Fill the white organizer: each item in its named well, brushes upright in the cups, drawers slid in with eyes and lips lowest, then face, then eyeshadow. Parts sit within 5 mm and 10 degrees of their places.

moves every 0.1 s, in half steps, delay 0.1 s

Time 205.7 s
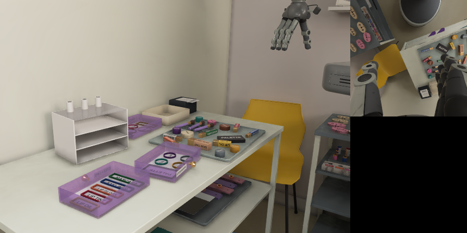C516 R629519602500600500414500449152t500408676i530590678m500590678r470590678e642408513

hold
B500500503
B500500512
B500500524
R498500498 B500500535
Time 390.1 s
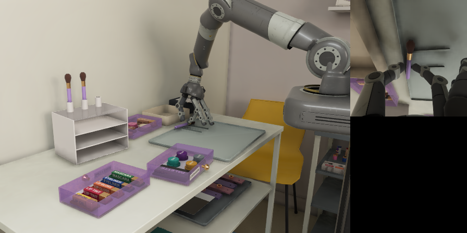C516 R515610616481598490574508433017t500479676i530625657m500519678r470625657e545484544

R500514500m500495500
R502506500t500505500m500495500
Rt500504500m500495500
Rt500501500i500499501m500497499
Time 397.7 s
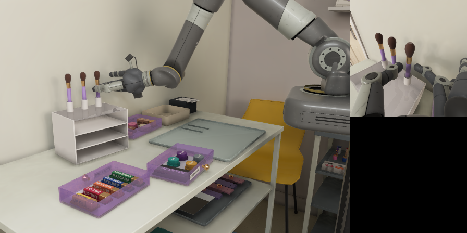C516 R431559554403521512512500599027t500473676i530624657m500524678r470622659e546463518

hold
hold
hold
hold
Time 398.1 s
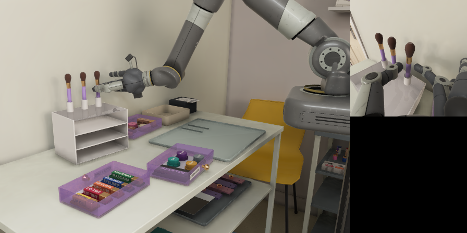C516 R431559554403521512512500599027t500473676i530624657m500524678r470622659e546463518

hold
hold
hold
hold
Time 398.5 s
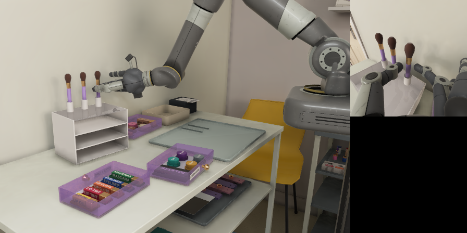C516 R431559554403521512512500599027t500473676i530624657m500524678r470622659e546463518

hold
hold
hold
hold
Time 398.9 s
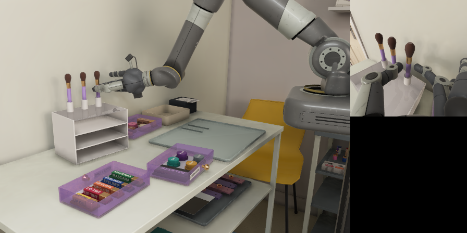C516 R431559554403521512512500599027t500473676i530624657m500524678r470622659e546463518

R502500500
R514496500
R528488497
R542478495
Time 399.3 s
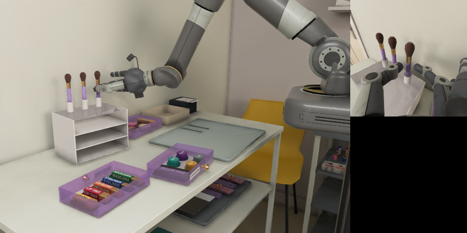C516 R434558553403521512512500599027t500473676i530624657m500524678r470622659e547461518

R550474496e529466491
R546478496
R534482496
R518490499
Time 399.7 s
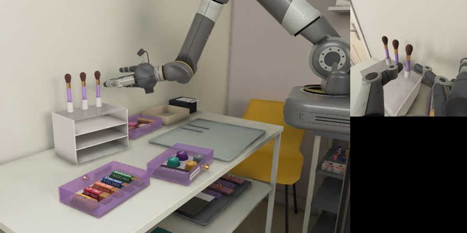C516 R444553552403521512512500599027t500473676i530624657m500524678r470622659e553454517

hold
hold
hold
Rt500499501m500501501
Rt500490504i500496504m500510503r500499501
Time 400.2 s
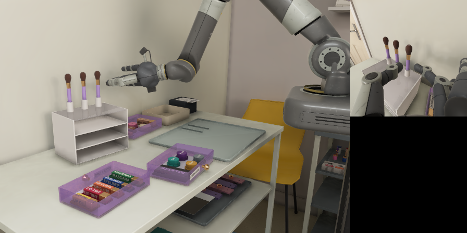C516 R444553552403521512512500599029t500473676i530624657m500525678r470622659e554454517

Rt500469508i500485512m500529506r500490508
Rt500449504i500474518m500552503r500478515
Rt500444497i500472517m500553498r500471517
Rt500460493i500480510m500535495
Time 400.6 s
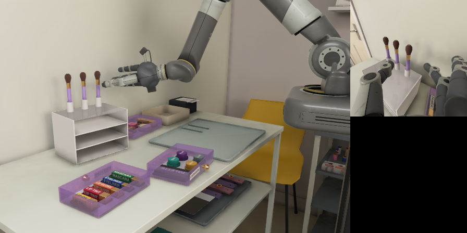C516 R444553552403521512512500599132t500422681i530598675m500578682r470598675e554454517

Rt500478493i500489504m500519494
Rt500490496m500508497
hold
R502500502500500498500t500501499i500495500m500497500r500495500
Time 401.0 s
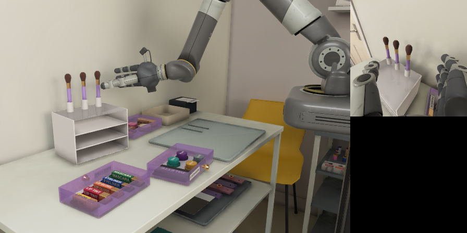C516 R444553552403521512512500599152t500408676i530591678m500590678r470592678e554454517

R508506511505500495500t500511499i500487500m500488500r500487500
R516510524511500492500i500487501
R521512529512498490500t500510499i500488500m500490499r500489499
R523510531512498488500t500508500i500488500m500490500r500489500
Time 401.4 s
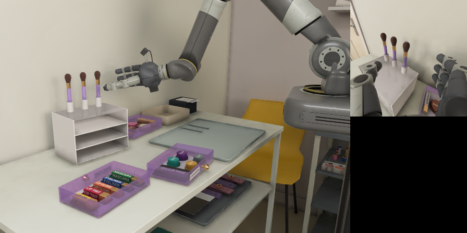C516 R447555556404525512511493599134t500419676i530577678m500577678r470578678e555453517

R523510529514498487500t500507500i500489500m500489500r500488500
R521512529516498485500t500507500i500489500m500488500r500488500
R519512527516498485500t500507500i500488500m500489500r500488500
R519510527516498485500t500508500i500489500m500489500r500488500
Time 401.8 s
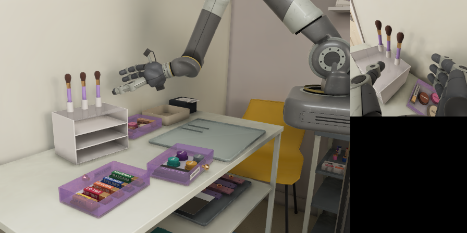C516 R452558562407533514508481598112t500427676i530562678m500563678r470563678e556452517

R518510525516498485500t500508500i500488500m500488500r500488500e502494488
R518510525516498485500t500509500i500488500m500488500r500488500e500496488
R518510523516496485500t500510500i500488500m500488500r500488500e503496491
R516508524514496486500t500511500i500488500m500488500r500488500e503496493
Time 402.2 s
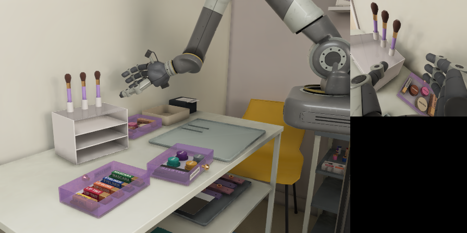C516 R457561569411543517502467594086t500438676i530546678m500548678r470547678e557451515

R516508524514496486500t500511500i500488500m500488500r500488500
R516508524516496485500t500511500i500488500m500488500r500488500
R516510522516494485500t500510500i500488500m500488500r500488500
R516510522513494484500t500511500i500488500m500488500r500488500
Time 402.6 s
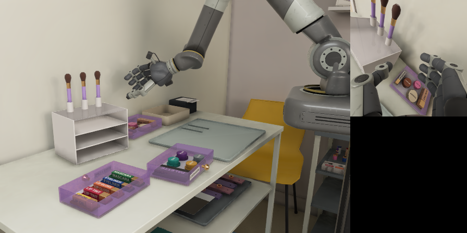C516 R460563574416551518494457590060t500450676i530532678m500533678r470533678e557450514

R514512522513494484500t500512500i500487500m500488500r500488500
R514512520514494486500t500512500i500488500m500487500r500488500
R515514520514494486500t500512500i500494500m500494500r500495500
R514512520513494484500t500513500i500495500m500494500r500494500
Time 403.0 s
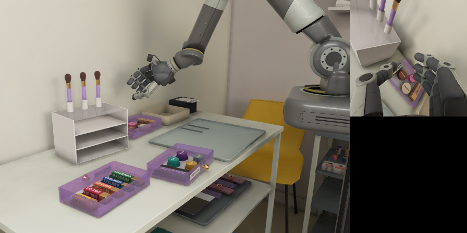C516 R464566578421558520484449585035t500463677i530520678m500521678r470521678e557450514

R514512520513494484500t500513500r500497500
R514514520513494484500t500514500
R513516518511492484500t500503499i500498499m500498499r500498499
R513516518511492484500t500506498i500497499m500496499r500496499
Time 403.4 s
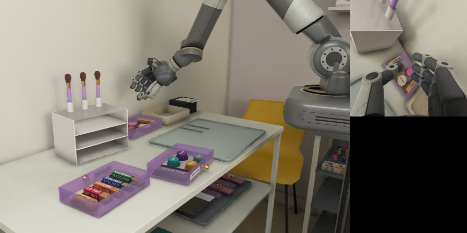C516 R466569582427565521474444579020t500475676i530518678m500519678r470519678e556451514

R514518520512492486500t500503499i500499500m500499500r500499500e489510496
R513520518512492486500t500508498i500498499m500497499r500497499e487510494
R511520514511490484500t500511497i500496499m500496499r500496499
R511520516511490484500t500501500i500502500m500502500r500502500
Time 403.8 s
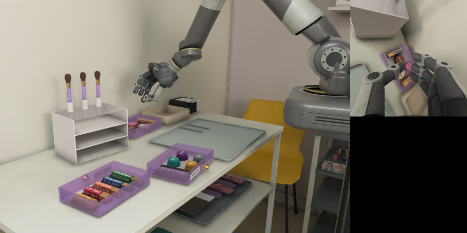C516 R469573586433571523462441572011t500481674i530516677m500515677r470515677e554453514

R513522516511492484500t500498502r500503501
R511524514511492484500
R508526513510490484500
R509528515510490484500
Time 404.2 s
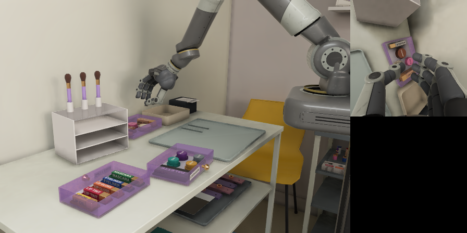C516 R472580590441577524449441563016t500479676i530518678m500518678r470518678e551456514

R509528515510490484500
R508530511509490482500
R508534509509490482500
R505536507508490485500
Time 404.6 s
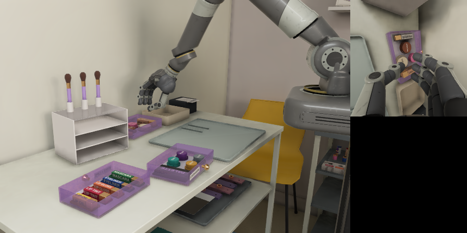C516 R474586592449582525438444555016t500479676i530518678m500518678r470518678e547460515

R503536506508490487500
R503536506508490487500
R502534502506490487500
R500530502504492489500
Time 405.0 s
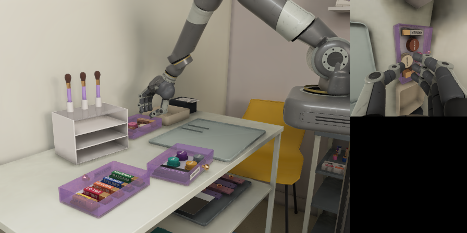C516 R474594593455586525428449547016t500479676i530518678m500518678r470518678e542466514

R500520500503496493500
R500510500
hold
hold
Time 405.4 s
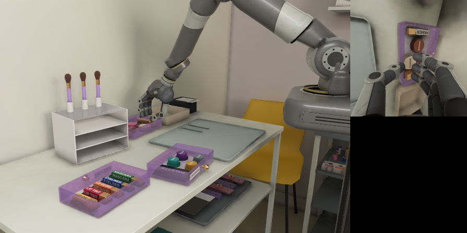C516 R474597593457587526426450545016t500479676i530518678m500518678r470518678e540468514

hold
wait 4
R502516502e492512499
R502534502e487520506
R500544502502498500500
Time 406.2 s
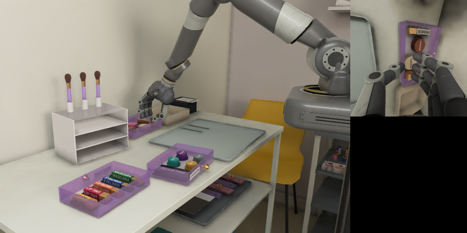C516 R475602593458587526426450545016t500479676i530518678m500519678r470518678e539471514

R500540502
R502534500500500500500
R500522500t500505499i500497500m500496500r500496500
R500512500t500506499i500496500r500495500
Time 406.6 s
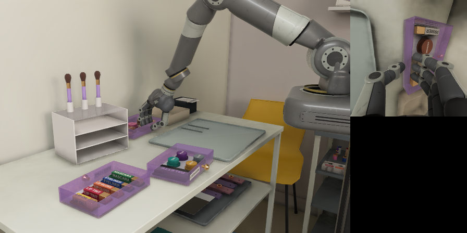C516 R475608593458587526425450545015t500480676i530518678m500518678r470518678e537475517

R500506500t500506500i500496500m500496500r500495500
Rt500505500i500496500m500495500r500495500
Rt500504500i500496500r500495500
Rt500505500i500495500m500495500r500500499
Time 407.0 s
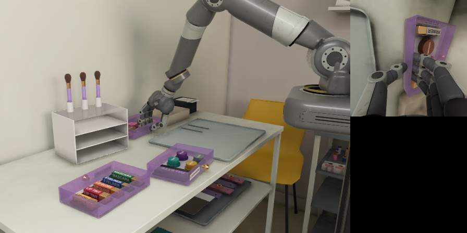C516 R475608594457587526426450544003t500486676i530513678m500513678r470512679e536475517

Rt500501500i500495500m500499500r500501500
Rt500506498i500498499m500497499r500496499
Rt500517491i500492496m500491496r500489496
Rt500527484i500486493m500485493r500483493
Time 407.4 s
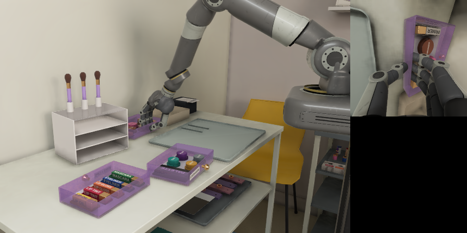C516 R475609593458587526426450545000t500488675i530511678m500511678r470511678e536475517

Rt500529483i500484493m500484493r500483493
R500498500m500484493r500483493
R500496500503500504500
R500492498503500508500
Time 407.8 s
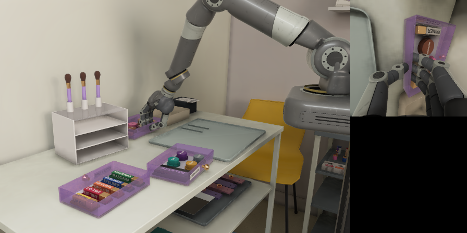C516 R475609593457586526426450544000t500489675i530511677m500511677r470510678e536475517

R500488498504500512500
R504484499506502513500
R509478492e508482485
R515472483503500504500e514474486
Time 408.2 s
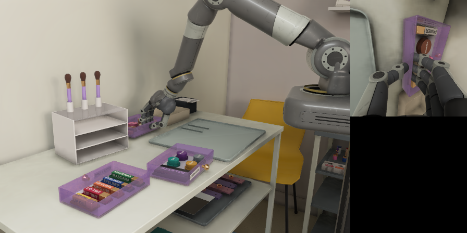C516 R476605592452583529430444543000t500489675i530512678m500511678r470511678e538473516

R517472483
R516474485
R509482490
R504490497
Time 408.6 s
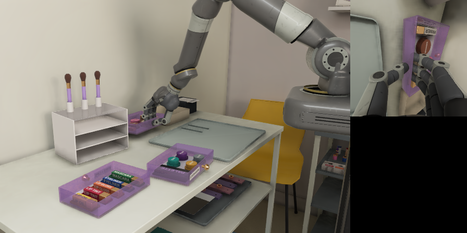C516 R479601589452583529429444543000t500489675i530512678m500511678r470511678e540468513

hold
R500496500
R500496498503500504500
R500496500
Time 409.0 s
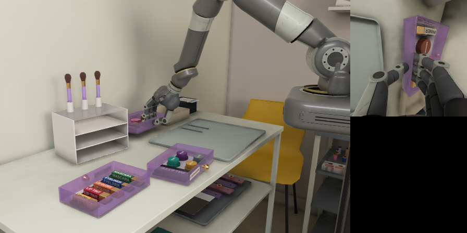C516 R479601589451582530430443543000t500489675i530512678m500511678r470511678e540468513

hold
hold
hold
hold
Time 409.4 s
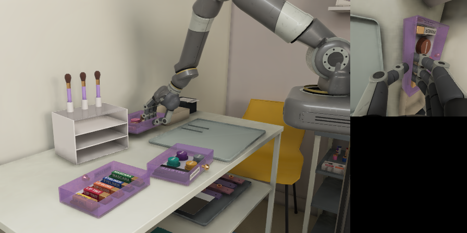C516 R479601589451582530430443543000t500489675i530512678m500511678r470511678e540468512

hold
Rt500527485i500483492m500483492r500482491
hold
R500494500
hold
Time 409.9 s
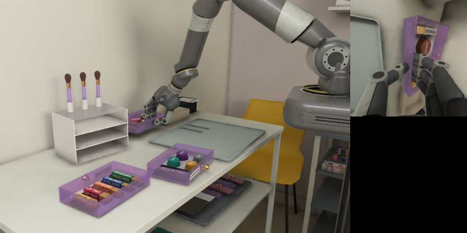C516 R479601589451582530430443543000t500489675i530512678m500511678r470511678e540468512

R500496500
hold
hold
R515496483
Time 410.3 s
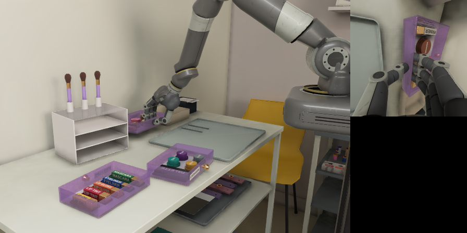C516 R479601589451582530430443543000t500489675i530512678m500511678r470511678e540468513

R535496466
R554496448
R563496441502502502500e505482444
R557496440500514502500e503486431
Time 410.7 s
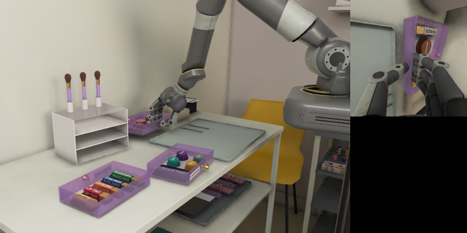C516 R491601578452582531431443544000t500489675i530512678m500511678r470511678e542464504

R545496442500528502500e501492419
R532498446502538502500e501498409
R524498449502544502500e502506404
R517498455502544502500e503512406
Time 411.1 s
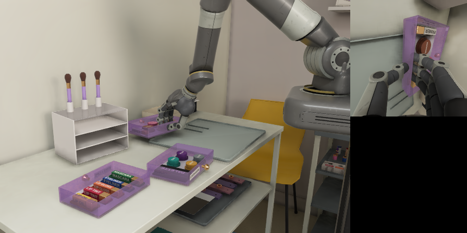C516 R497601568460582542444442560000t500489675i530512678m500511678r470511678e542462486

R511498458502544502500t500526486e504514412
R508498462502546502500e503520418
R506498464502546502500e502524425
R505498469502544502500e500530437
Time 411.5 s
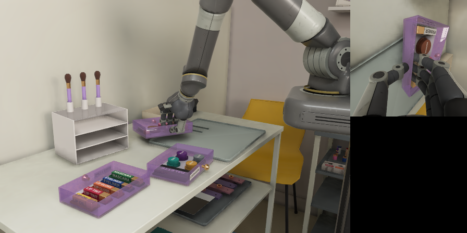C516 R500600560476581553467442574000t500489675i530512678m500511678r470511678e543465471

R501500469500546502500e499532443
R502496473504554501500e497534446
R500494478504550499500e493534457
R501498484502546500500
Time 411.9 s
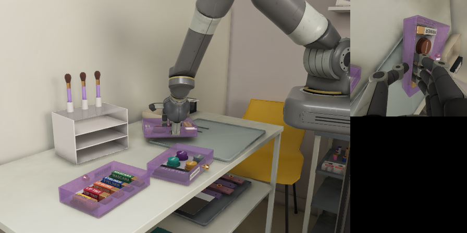C516 R500600554498582558498442582000t500489675i530512678m500511678r470511678e542470462

R498500486502544500500
R498498488502544500500
R499498492502544500500
R500498498504544499500
